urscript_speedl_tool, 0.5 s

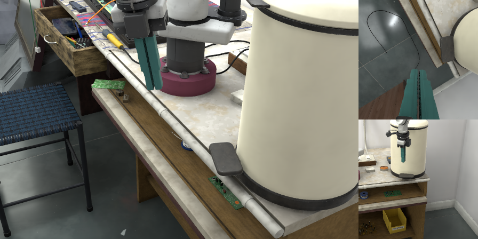R -34 351 649, 17 98 1, 98 -17 -11, 2. Camera 1320, 1 55 84, 100 -3 0

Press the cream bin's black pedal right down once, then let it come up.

speedl(in_tool([0.016, 0.148, 0.175, -0.40, 0.09, -0.38]), a=5)
rq_move(254)
